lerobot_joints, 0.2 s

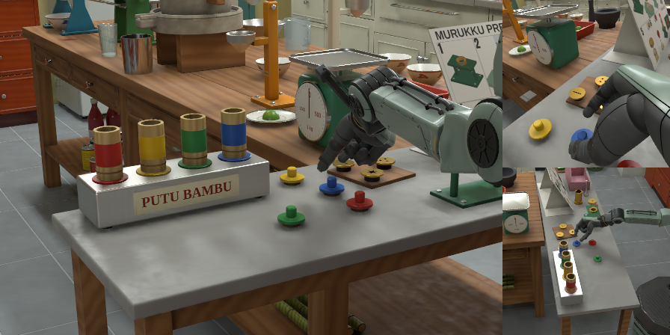R joints 29 7 87 -23 -46 84, 615 -334 71, 64 0 -77, -1 -100 0, 25, tips 20 25 149, 20 86 150, 8 52 89, -13 48 80. Torso joints 735. Camera -219 866 520, 62 -72 -30, -76 -65 -2
{"j1.pos": 29.3, "j2.pos": 6.9, "j3.pos": 86.8, "j4.pos": -23.0, "j5.pos": -45.8, "j6.pos": 84.1, "grip.pos": 22, "thumb_x.pos": 19.7, "thumb_y.pos": 24.6, "thumb_z.pos": 148.9, "index_x.pos": 19.9, "index_y.pos": 86.2, "index_z.pos": 150.1, "middle_x.pos": 7.7, "middle_y.pos": 52.0, "middle_z.pos": 89.3, "ring_x.pos": -13.4, "ring_y.pos": 48.4, "ring_z.pos": 79.7, "t1.pos": 735.4}

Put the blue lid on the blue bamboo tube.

{"j1.pos": 29.9, "j2.pos": 6.0, "j3.pos": 86.5, "j4.pos": -23.8, "j5.pos": -44.8, "j6.pos": 85.1, "grip.pos": 8, "thumb_x.pos": 20.3, "thumb_y.pos": 32.2, "thumb_z.pos": 147.3, "index_x.pos": 21.0, "index_y.pos": 75.9, "index_z.pos": 148.0, "middle_x.pos": 7.7, "middle_y.pos": 52.0, "middle_z.pos": 87.8, "ring_x.pos": -13.4, "ring_y.pos": 48.4, "ring_z.pos": 78.2, "t1.pos": 735.4}
